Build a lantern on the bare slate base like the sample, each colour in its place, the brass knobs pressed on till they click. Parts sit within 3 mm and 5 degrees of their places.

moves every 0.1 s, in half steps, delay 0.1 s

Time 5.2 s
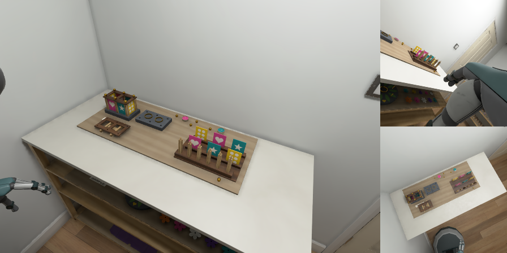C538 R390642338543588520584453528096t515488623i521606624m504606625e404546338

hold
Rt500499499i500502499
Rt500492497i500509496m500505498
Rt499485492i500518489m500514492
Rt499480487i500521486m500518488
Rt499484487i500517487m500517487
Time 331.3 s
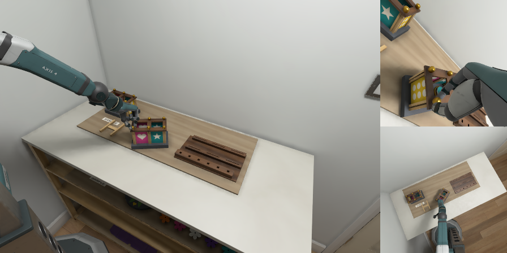C538 R444647435513599489561501580003t515534624i516558625m507545562e370538372

hold
hold
hold
Rt500503499i500497499
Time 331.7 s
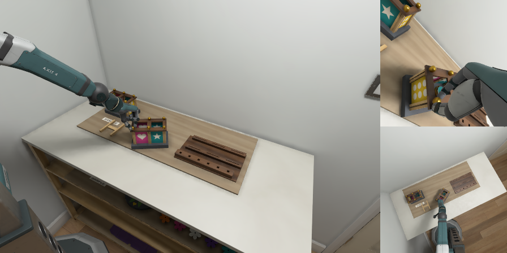C538 R444647435513599489561501580003t515534624i516558625m507545562e371538372

Rt499500500i500499500
Rt500498500i500502500
Rt500496500i500504500
Rt501494500i500507500m500500502
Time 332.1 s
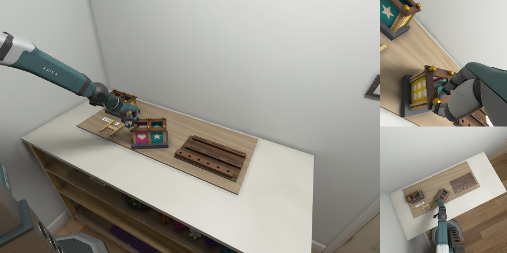C538 R444647435513599489561501580005t515532624i516559625m507545562e371538372

Rt500496500i499506500m500499507
Rm500499505
Rm500500503
Rm500500502
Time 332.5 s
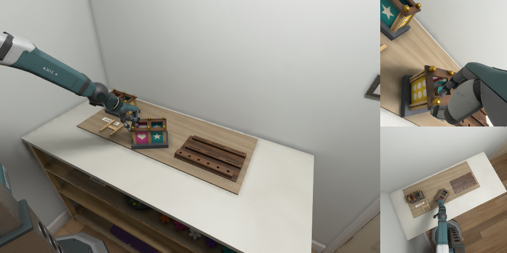C538 R444647435513599489561501580013t515527624i515567625m507544568e371538372

hold
Rm500500502
Rm500500502
hold
R500494500m499500502
R500484500m499500502
R498480499m500500502
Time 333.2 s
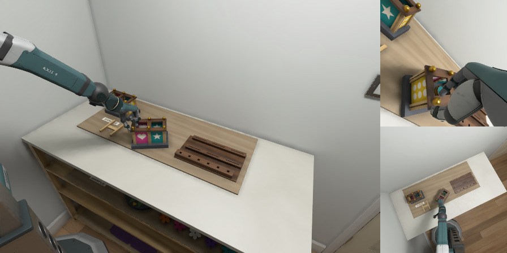C538 R444647435513599489561501580013t515527624i515567625m507544571e370538372

Rm500500502
R500496500m500500502
hold
hold
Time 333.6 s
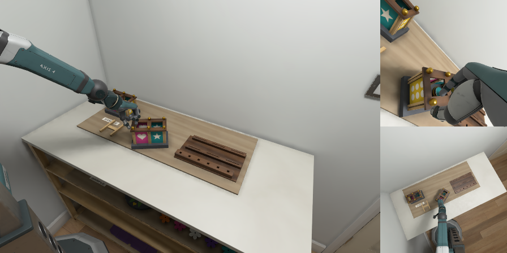C538 R444644435513599489561501580013t515527624i515567625m506543574e369537371

Rt504502501i500504501m500500501
Rt528514497i499523500m499500514
Rt547533485i502551491m498529546
Rt545550469i505561478m497582543
Rt519557458i510546476m499601512
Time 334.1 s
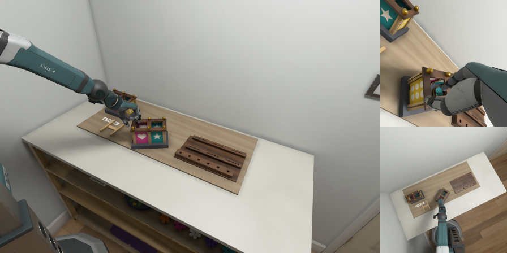C538 R444644435513599489561501580018t555548617i516605622m505556611e369537371

Rt494546464i509526481m500573485
Rt486525481i506511490m501530483
Rt490508496i501500500m501507495
Rt497493506i494478518m500481511
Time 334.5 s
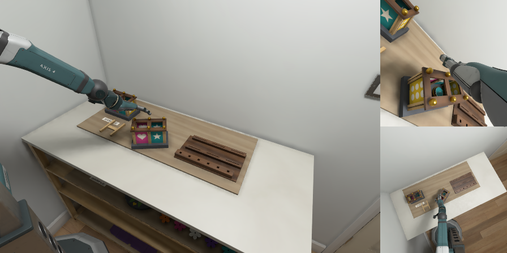C538 R444644435513599489561501580029t562600577i526642599m504646609e369537371

Rt494479512i491448527m499433515
Rt484465510i493423518m501405482
Rt471457500i497438506m502425456
Rt473464493m503467458
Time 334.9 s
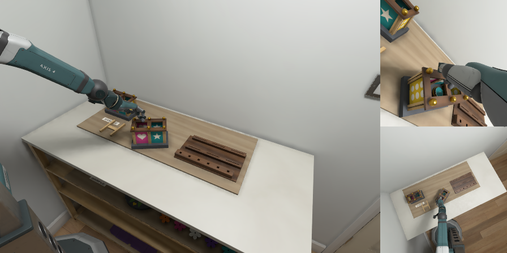C538 R444644435513599489561501580000t550582588i516588628m503577620e369537371

Rm501493481
Rt493491497
Rt497497499i501497499m500500495
R500494500504502498500t497498498i501497499
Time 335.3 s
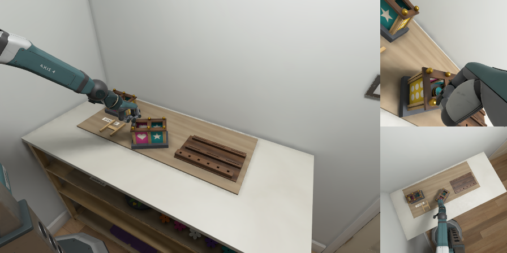C538 R444644435513599489561501580000t524547582i516553626m506544579e369537371

R500484497508506496500i501496499m500500497
R498480496514510496500i500496499
R497486495521516496500i500498499
R498496493527520496500
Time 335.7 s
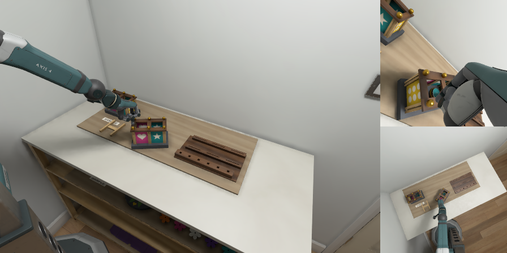C538 R444642435515599494564495577000t521545580i517549625m506544575e368536369

R497502490528520494500
R496502492528518494500
R497500495522514495500i500502501
R498502496515508497500
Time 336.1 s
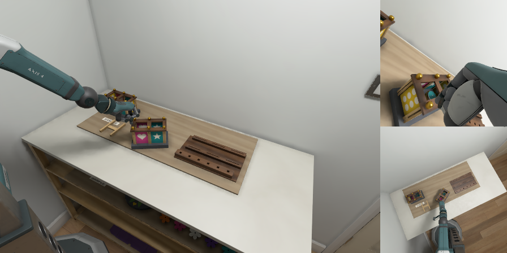C538 R443641434519598510573479565000t521544580i518546624m506544575e366534367

hold
hold
R500500500500500500500
hold
R500508500
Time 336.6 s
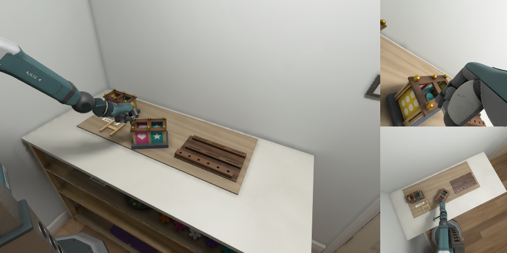C538 R443642433521596516575474560000t521544580i518548625m506544575e366534367

R502524501500500503500
R502534501
R502534501
R498534499500500500500
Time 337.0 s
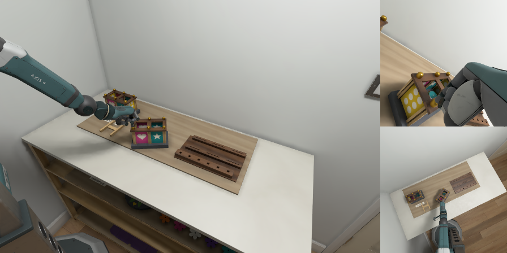C538 R444646434520597516576474560000t521544580i518548625m506544575e368536369

R498540499
R498544499
R497544498
Ri499499500
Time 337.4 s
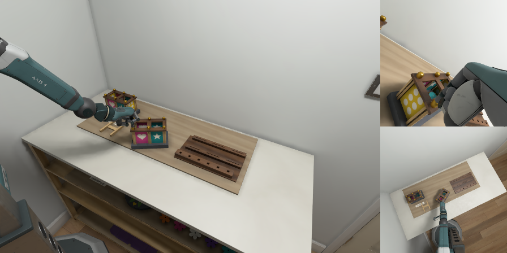C538 R444646434522596518575471559000t521544580i517548625m506544575e370537370

hold
hold
hold
Ri500498499
R497540498i500497499
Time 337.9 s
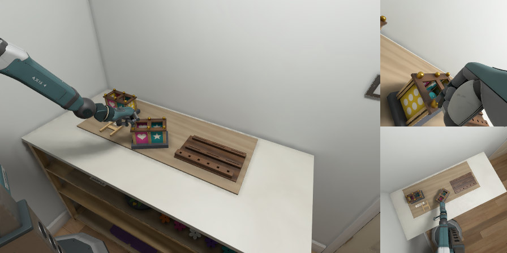C538 R444646434522596519575471559000t521544580i517549625m506544575e369537370

R497522498i500499500
R497500498
R499486502i500497499
R500474510499498502500
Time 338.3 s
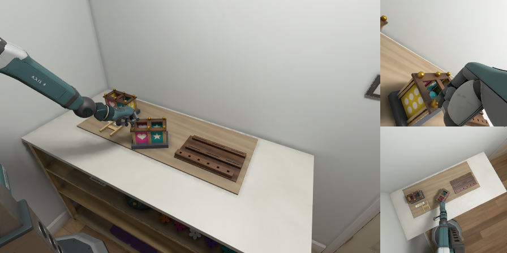C538 R443646434521596517576473560000t521544580i517549625m506544575e368536369

R497474533500494500500
R494486556500490500500i500501500
R494498572499488502500
R494504572500488500500
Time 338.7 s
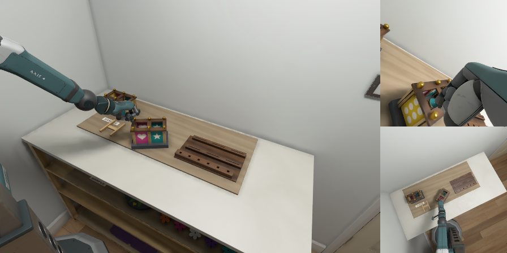C538 R442642442519597517573474564000t521544580i517546624m506544575e368537372

R493516551500492500500
R494528526
R497534510
R499532504i500502501
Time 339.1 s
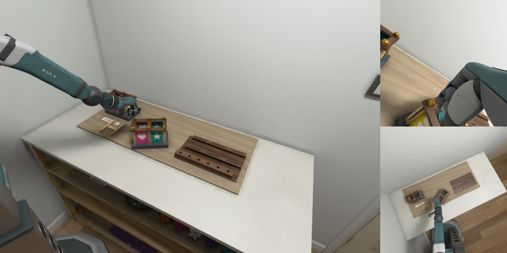C538 R442645451518597518570475567000t521544580i518546624m506544575e370539376

R498540499
R498548499
R498550499i499502501
R500550497i499503501
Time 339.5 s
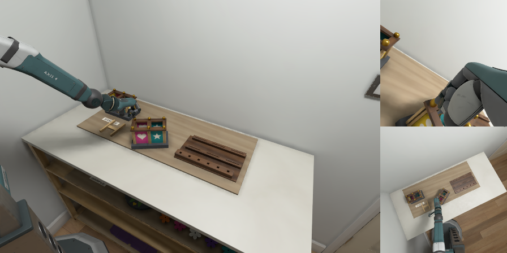C538 R442646452520596521569471566000t521544580i518546624m506544575e371540377

Ri499503501
Ri499504501
R501546496
R502528497i499504501
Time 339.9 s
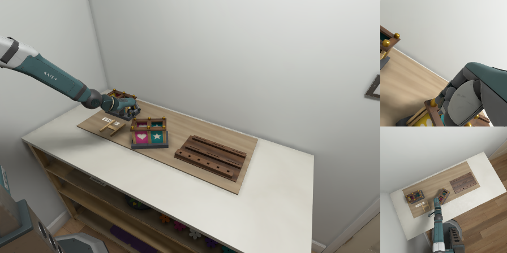C538 R441646452520596521569471566000t521544580i517547624m506544575e371540377

R502506497
R507490498
R514476498i499505501
R534474502500504500500i499504501
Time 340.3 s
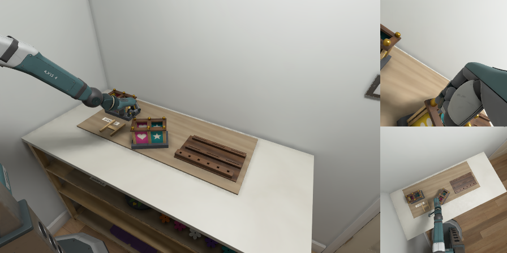C538 R442645451518597518570474567000t521544580i517547624m506544575e370540376

R557484505500506500500i500502501
R572498509500508500500
R572504506500508500500i500501500
R549518503i500499500
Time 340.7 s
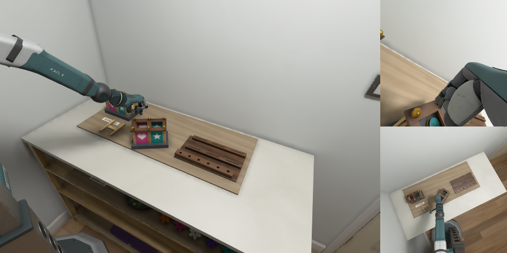C538 R452642453519597517572475564000t521544580i517549625m506544575e373542377

R526530500
R508534499
R503530500i500499500
R500540497
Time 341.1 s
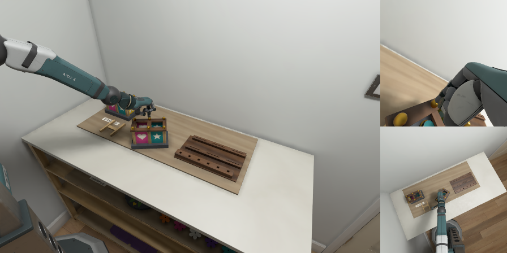C538 R459645453520597517574474562000t521544580i517548625m506544575e378546379

R500548497
R500546497
R495546496496500505500i500501500
hold
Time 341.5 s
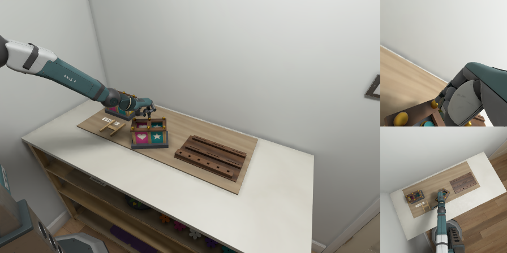C538 R459646453521596519573471562000t521544580i517548624m506544575e379547380

R498544496i500502501
hold
R497542498
R498524499i500501500
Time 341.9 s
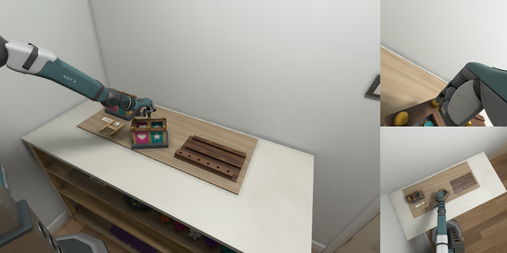C538 R459646453521596519573471562000t521544580i517548625m506544575e379547380

R498502499
R503486500i499500500
R510474500i499502501
R533474503500502500500
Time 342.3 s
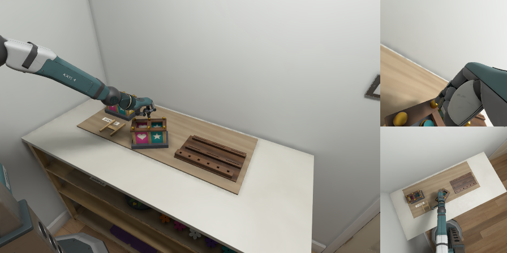C538 R460644453519597517574474562000t521544580i517547624m506544575e378546379

R557486505500506500500i500501500
R571498507500506500500
R571504507500506500500
R549516503i500502501
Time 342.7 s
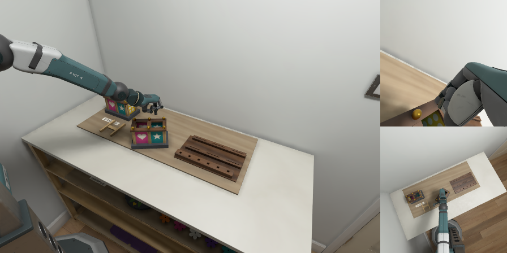C538 R469642454520597516576475560000t521544580i518546624m506544575e382549380

R526530500i500502501
R508534499501502498500
R503532500
R500538497
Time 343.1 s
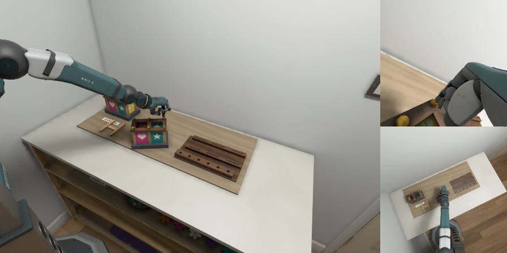C538 R476646455521597516577474558000t521544580i518548625m506544575e387555382

R500548497i499500500
R501548498
R498548499i499502501
hold
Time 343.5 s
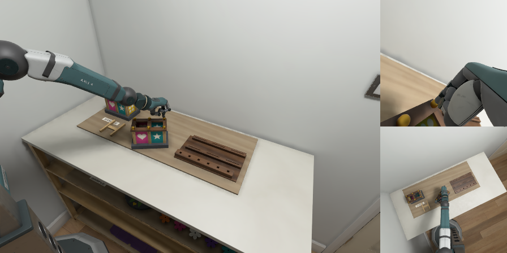C538 R476646455523596518576471558000t521544580i517546624m506544575e387555382

hold
R501526498i499503501
R501504498
R501490496
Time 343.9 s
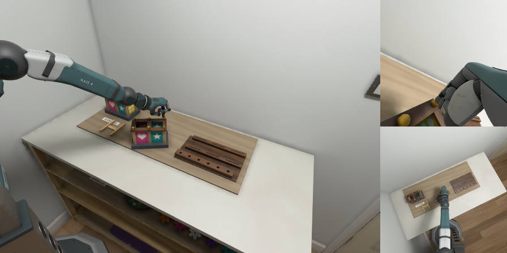C538 R476646455521596517577473558000t521544580i517547624m506544575e387555382

R500476487
R503474464500504500500
R505484443499508502500i500499500
R507496429499510502500
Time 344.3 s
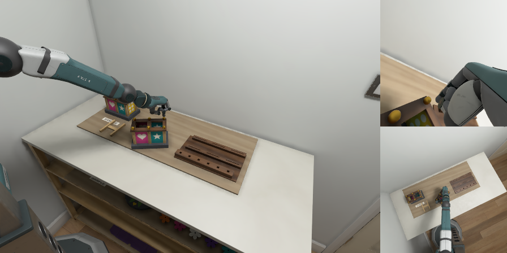C538 R477642450521597515578474556000t521544580i517549625m506544575e386552380

R507504429500510500500
R504518450500508500500
R504530472
R503536490
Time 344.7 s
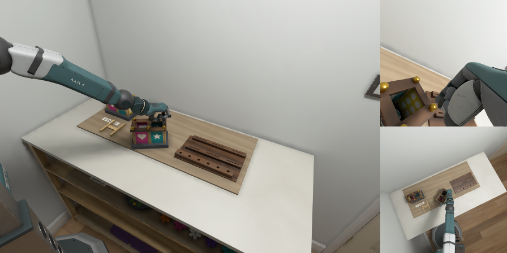C538 R478644438521597514582474552000t521544580i517548625m506544575e385548374

R502532497
R500538497i500499500
R498544499
R498546499
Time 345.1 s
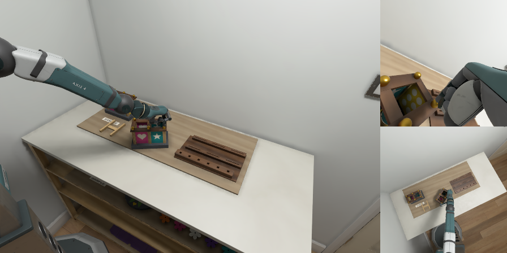C538 R478646438523596515581472551000t521544580i517548625m506544575e386550375

hold
hold
hold
R497522498
R497502498
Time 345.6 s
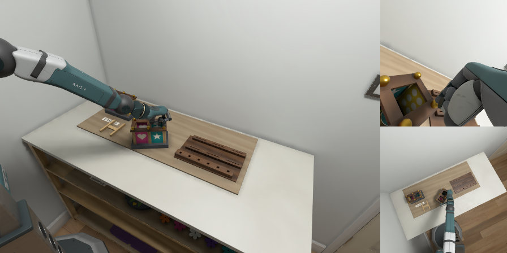C538 R478646438523596515581472551000t521544580i517548624m506544575e386550375

R496486499
R488474498
R465474495500498500500
R444484494500496500500
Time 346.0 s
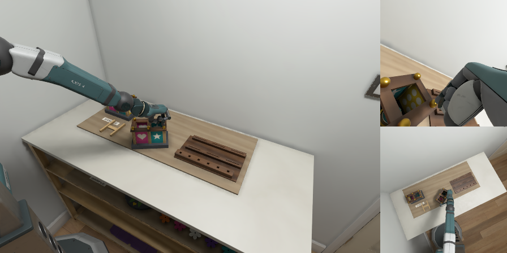C538 R476643437521597514582474552000t521544580i517547624m506544575e383546373

R431494494500494500500
R430504495500494500500
R450518496500496500500
R474530497
